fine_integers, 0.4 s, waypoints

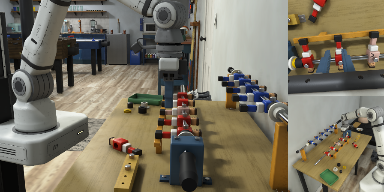R 587 -86 127, 1 1 -100, -25 97 0, 24. Camera 815 -848 331, -36 91 -23, 93 37 0
58740,-8581,12730,-3963,31106,87,2409

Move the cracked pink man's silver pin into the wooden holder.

59951,1862,12300,-3970,31087,159,2409
